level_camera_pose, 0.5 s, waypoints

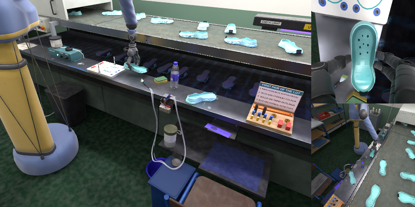R -189 736 1698, -2 100 0, 45 1 89, 58, tips 0 -41 170, 15 39 172, -15 40 172. Base. Camera 1562, 0 55 83, 100 -1 0
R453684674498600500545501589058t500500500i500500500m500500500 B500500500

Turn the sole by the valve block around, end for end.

R452689675498600500553501585043t500505499i500496499m500496499
